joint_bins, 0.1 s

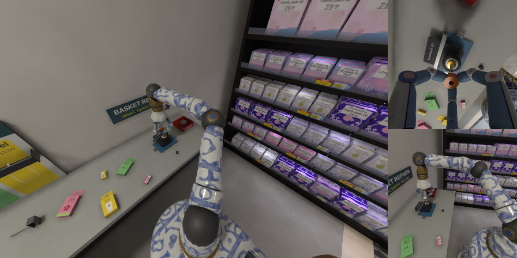R joints 63 62 88 78 -62 94 -156, 549 -188 126, 1 0 -100, -99 14 -1, 21, tips 0 -20 132, 15 8 132, -15 8 132. Torso joints 479. Base. Camera 0 91 651, 53 -53 -66, -71 -71 0

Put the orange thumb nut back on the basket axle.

128 129 128 129 127 127 127 11 128 128 128 128 128 128 128 128 128 128 128 128 128
